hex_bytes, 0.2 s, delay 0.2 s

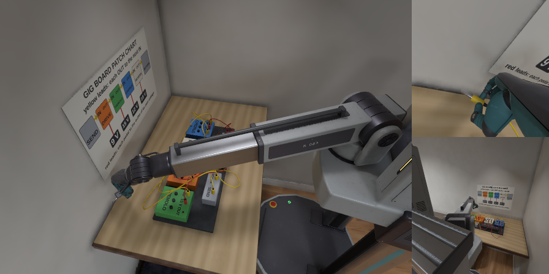R -326 799 469, -9 99 -12, -80 0 60, 0, tips 20 36 104, 19 59 105, 7 32 70, -8 28 65, -16 31 56. Base. Camera 902, -1 72 69, 100 1 0

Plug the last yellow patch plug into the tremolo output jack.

79577C6217FD65877DFFE80081A7EE80D7E47EA800800800800800800800800800800800800
